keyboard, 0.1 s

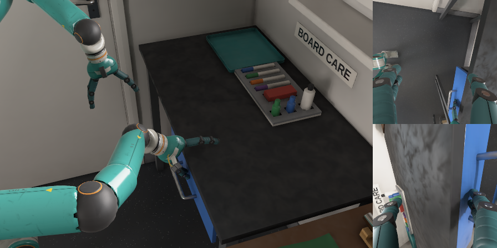R 32 823 739, 73 63 25, -60 78 -18, 126, tips 0 -75 145, 12 74 147, -12 74 147. L -242 729 927, 15 99 5, 94 -16 30, 126, tips 0 75 145, 12 -74 147, -12 -74 147. Base. Camera 1622, -1 68 73, 100 1 0

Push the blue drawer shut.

R> d2
